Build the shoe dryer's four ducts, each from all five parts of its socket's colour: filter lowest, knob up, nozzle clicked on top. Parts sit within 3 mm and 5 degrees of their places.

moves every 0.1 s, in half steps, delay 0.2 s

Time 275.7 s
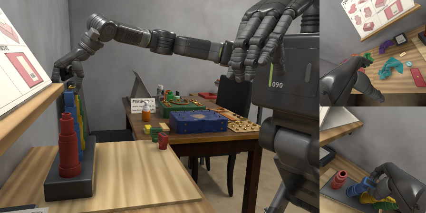C513 R430532439500600500402500480023t514525624i523564625m505564624r490543556l478542551e503492506 L541507350500600500584500555096t515512623i521394624m504394625r487393622l472396602e619494322

R504474500t500497500i500505500m500504500e504482498
R506450501t501492500i500510500m500510500r500499502l500500503
R511422509500496500500t501494500m501509501r500498506l501498505
R520418521500488500500i501506500m501505501r500498504l500499503
R538452546500478500500r500498506l501498505
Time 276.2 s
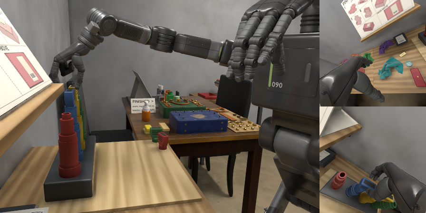C513 R430524440500600500402500479039t515519624i523573626m505573625r490542558l478541554e504488506 L541507350500600500584500555096t515512623i521394624m504394625r487393622l472396602e619493322

R555502568500468500500r500499505
R564542580500462500500
R562556579498460499500l500500502
R562562575500462500500m500501500r500500501e548536603
R563562573501462498500r500500501
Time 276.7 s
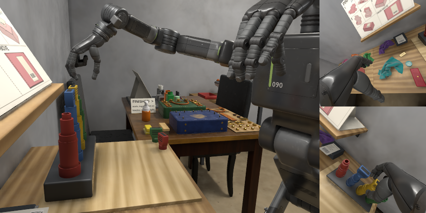C513 R442525455499600500411499454041t515518624i524575626m506574625r490540565l479539559e510492528 L541507351500600500584500555096t515512623i521394624m504394625r487393622l472396602e619493322

R564560571501462498500
R564560576499462497500
R563560578498462499500
R564558576500462500500
R564560576500462500500
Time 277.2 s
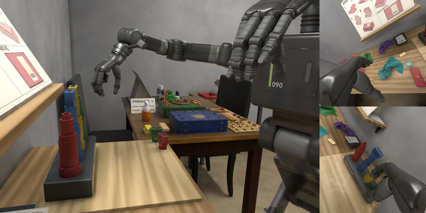C513 R457540474500600500430500429042t515518624i524575626m506575626r490540566l478539560e524501550 L541507350500600500584500555096t515512623i521394624m504394625r487393622l472396602e619494322

R564560576501460498500
R562560575501462498500
R562560575500462500500
R562560572500462500500
R562560575500460500500
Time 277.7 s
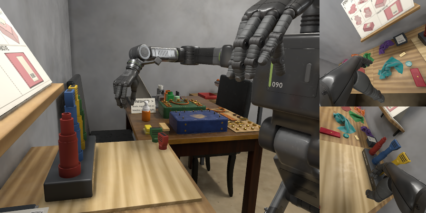C513 R472555493500600500457500410042t515518624i524575626m506575626r490540566l478539560e541505563 L541507351500600500584500555096t515512623i521394624m504394625r487393622l472396602e619494322

R561560574500460500500e551512524 Le498500499
R561558574500462500500e549514520
R561560574500462500500e542512516
R561560574503462499500e537506513
R556556566503464499500e532506510
